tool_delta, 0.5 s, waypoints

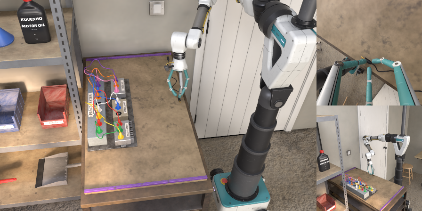R 127 1189 1306, 3 97 -25, -13 26 96, 21, tips 0 -17 199, 15 8 200, -15 8 199. Base. Camera 1229, 1 70 72, 100 -2 0

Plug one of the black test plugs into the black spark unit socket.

R499494518519500500499t500500500i500500500m500500500 B500500500
